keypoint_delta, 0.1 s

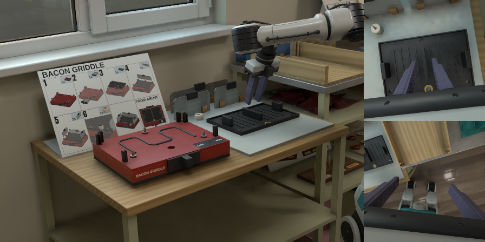R 633 241 2039, 0 100 0, 98 0 21, 128. L 237 608 1957, -20 94 28, 81 0 59, 38. Base. Camera 698, -1 33 94, 100 4 0

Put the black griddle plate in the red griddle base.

L500514500
